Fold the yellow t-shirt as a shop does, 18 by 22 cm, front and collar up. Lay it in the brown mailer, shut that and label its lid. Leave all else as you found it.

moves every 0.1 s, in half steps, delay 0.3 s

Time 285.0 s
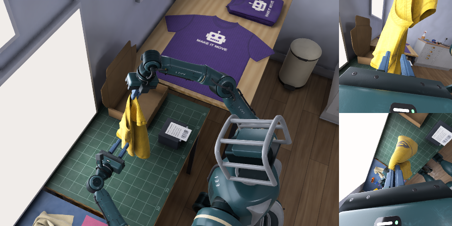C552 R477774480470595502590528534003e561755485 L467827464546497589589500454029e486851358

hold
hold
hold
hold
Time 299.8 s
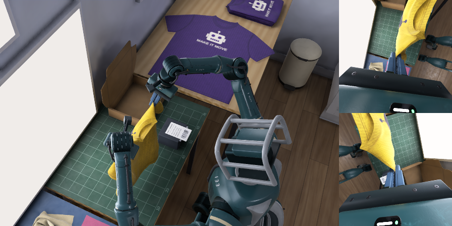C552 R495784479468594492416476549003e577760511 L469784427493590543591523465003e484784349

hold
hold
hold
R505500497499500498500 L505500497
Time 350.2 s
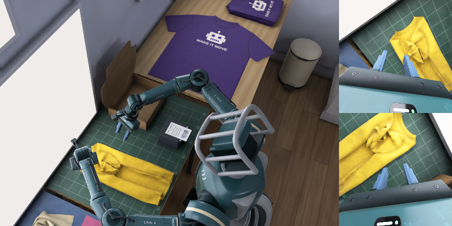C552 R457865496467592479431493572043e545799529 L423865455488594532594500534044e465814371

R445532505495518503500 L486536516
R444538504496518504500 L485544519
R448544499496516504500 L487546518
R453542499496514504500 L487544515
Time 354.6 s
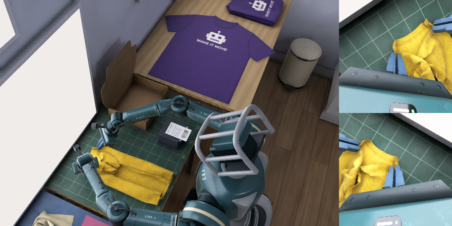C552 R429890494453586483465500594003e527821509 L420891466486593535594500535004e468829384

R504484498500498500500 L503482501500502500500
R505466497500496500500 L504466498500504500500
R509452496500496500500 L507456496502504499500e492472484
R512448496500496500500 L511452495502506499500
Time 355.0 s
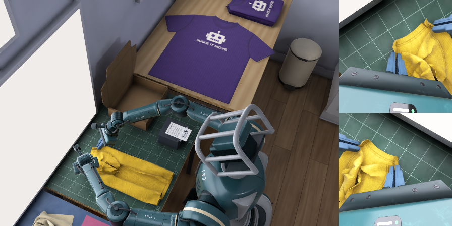C552 R429889493453586482465500594003e527821510 L420891466486593535594500535004e468829384

R515448495499494498500 L513450494500506500500
R519448493499490498500 L517450494500508500500
R521448489501488497500 L521450492500510500500
R526450489502488499500 L526454489502512499500
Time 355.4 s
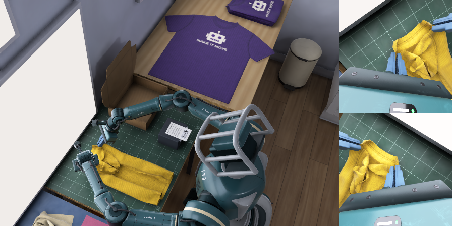C552 R431881493453586481462500593003e529815513 L421883465488592536595500532004e466824381

R527452487500488500500 L528456488502514499500
R531454487499486498500e521464519 L530458487500516500500
R535456485499484498500 L531456487500516500500
R537458484501482497500 L535460485502518499500
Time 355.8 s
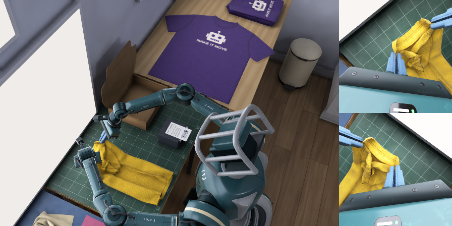C552 R436870491456587478455500589003e532808517 L426873463490592537597500526004e465820376

R540460482501482497500 L537462484502518499500
R542462481499480498500 L539464485500520500500
R545466482499480498500 L541466484500520500500e500484473
R546468479501478497500 L543470483502522499500e499486471
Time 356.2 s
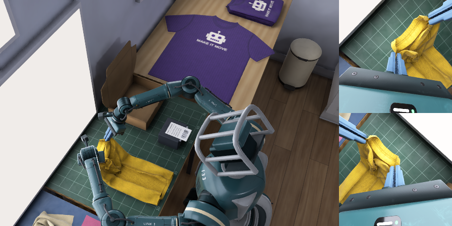C552 R443861488459587474446500584003e537801522 L432864460494592539599500514004e465817370

R546470477501478497500 L544472480502522499500e504490471
R549474478501478497500 L547476479502522499500e503492470
R552478479501476497500 L548478480502524499500
R553478476502476499500 L548480480502524499500
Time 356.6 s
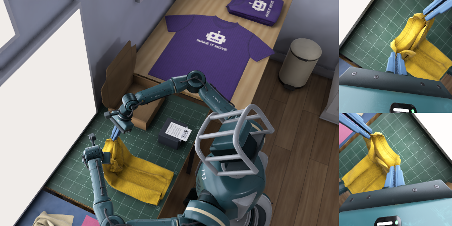C552 R452853484464588468434500575003e542796526 L441857457500592540600500500004e465814364

R555482475500476500500 L550486479501524497500
R555486477499474498500 L552488479502526499500
R555490477501474497500 L552490479502526499500
R553494476501478497500 L550496479500522500500
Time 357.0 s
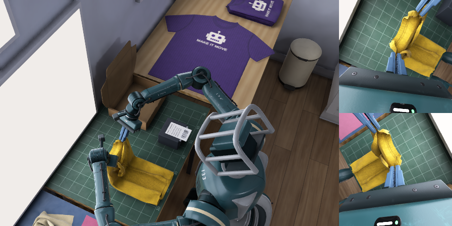C552 R463848479471589464422500563003e548794529 L451852452507591541599500483004e465813357

R553500476501480497500 L550500479499520498500
R554502478502480499500 L550502479499520498500
R553502476502482499500 L548502480500518500500
R542502481500486500500e509502504 L538502483500514500500e504496485
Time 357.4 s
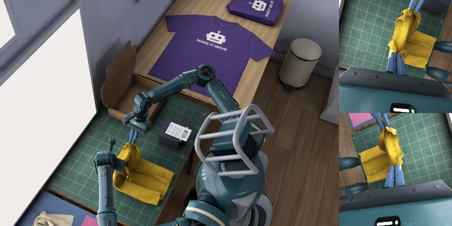C552 R475846474478589460412500548003e552793533 L462850448514591540594500466004e466813352

R530504487499490498500e511496504 L528504488500510500500
R513502496
R504500498 L504500500499502498500
R500500500
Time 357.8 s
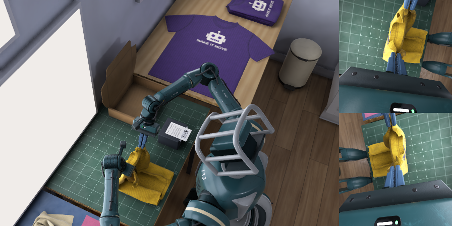C552 R485846469483590459407500537003e556793535 L471850443519591538589500455004e467814349

L500500500
hold
hold
R500500500500498500500
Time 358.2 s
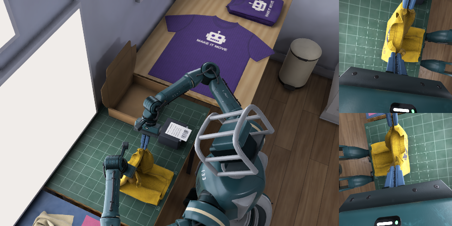C552 R487846468485590458406500535003e557792535 L473850443521591537588499453004e467814348

hold
hold
hold
hold
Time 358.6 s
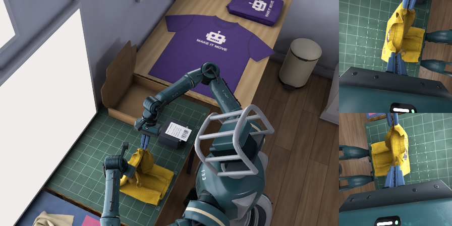C552 R487847468485590458406500535003e557792535 L473850443521591537588499453004e467814348

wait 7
R507504496 L507504496500502500500
R514510493500496500500 L515510495500506500500
R524518490502494499500 L524516490500508500500
R531526487502492499500 L530522487500510500500
R535530485502492499500 L533526486500510500500
R535530485502490499500 L533528486500510500500
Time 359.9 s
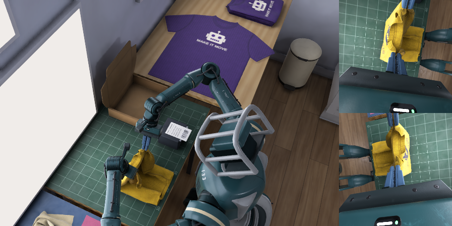C552 R489848467486590458406500533003e557793535 L475852442521591537587500450004e467814348

R533530486502490499500 L531528487500512500500
R533530486502490499500 L530528487500512500500
R531532487500490500500 L530530487500510500500
R531534487500488500500 L530532487500510500500
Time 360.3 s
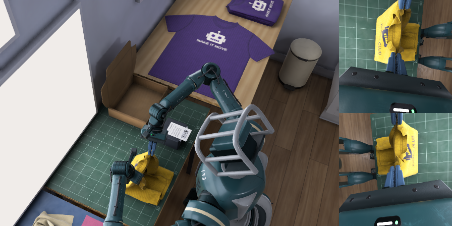C552 R496854464489590459404500527003e558795536 L482857439524591535583500444004e468817345

R531534487500488500500 L528534488500510500500
R530534487500488500500 L526534489500510500500
R528534488500490500500e498510501 L525534487500510500500e504508496
R528536488500490500500e495510498 L525534487500512500500
